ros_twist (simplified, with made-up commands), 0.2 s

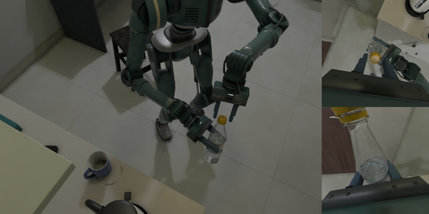R 586 -177 930, 89 41 -21, 46 -83 32, 56. L 537 -158 1054, 26 -22 -94, -68 -74 -2, 44. Camera 840 -540 1787, -49 23 -84, 44 90 -1

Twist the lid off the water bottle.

right_twist: {linear: {x: 0.000, y: 0.000, z: 0.000}, angular: {x: 0.00, y: 0.00, z: 0.00}}
right_gripper: {position: 0.051}
left_twist: {linear: {x: 0.008, y: -0.006, z: -0.029}, angular: {x: 0.00, y: 0.00, z: 0.00}}
left_gripper: {position: 0.044}
